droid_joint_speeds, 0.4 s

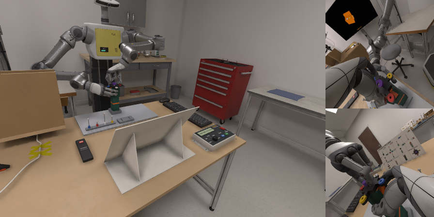R joints 9 48 -32 118 65 -20 59, 563 -137 178, 0 95 -31, 100 0 0, 55, tips 13 15 134, 26 87 136, 7 87 135, -11 43 71. L joints 84 27 -80 93 107 -51 -37, 562 -132 228, 1 0 -100, 35 94 1, 11, tips 17 -32 122, 18 -70 124, 7 -47 69, -11 -45 62. Torso joints 716. Base. Camera 1585 -525 557, -70 58 -42, 60 80 10

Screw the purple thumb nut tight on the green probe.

[0.00, -0.01, 0.00, 0.01, -0.02, -0.01, 0.01, 0.47, 0.000, 0.000, 0.000, 0.000, 0.000, 0.000, 0.000, 0.000, 0.000, 0.000, 0.000, 0.000, 0.02, -0.55, 0.33, -0.96, 0.36, -1.37, -1.83, 1.00, 0.000, 0.000, 0.000, 0.000, 0.000, 0.000, 0.000, 0.000, 0.000, -0.003, -0.005, -0.003, 0.001, 0.000, 0.000, 0.000]
